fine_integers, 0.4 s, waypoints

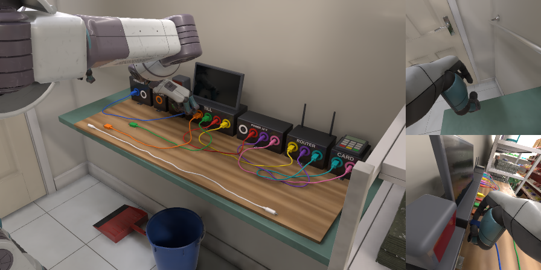R 749 42 57, 34 -11 -93, -2 -99 11, 6, tips 24 39 133, 27 74 136, 9 56 78. L 622 533 110, 27 5 -96, 12 -99 -2, 15, tips 24 -33 133, 26 -84 135, 9 -54 93. Base. Camera -223 -839 730, 66 55 -51, 64 -77 0
74946,4166,5724,29795,35,5299,625,2358,3853,13346,2705,7436,13554,895,5601,7837,62231,53295,10976,-30712,-1865,-4324,1546,2428,-3335,13293,2559,-8404,13549,858,-5437,9267,0,0,0

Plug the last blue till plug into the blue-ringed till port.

73549,4073,5603,28947,242,5154,1487,2352,3195,13350,2594,8218,13475,895,5501,8437,62236,53290,11008,-30714,-1865,-4326,1518,2434,-3313,13295,2563,-8364,13543,859,-5438,9279,7,1,-2
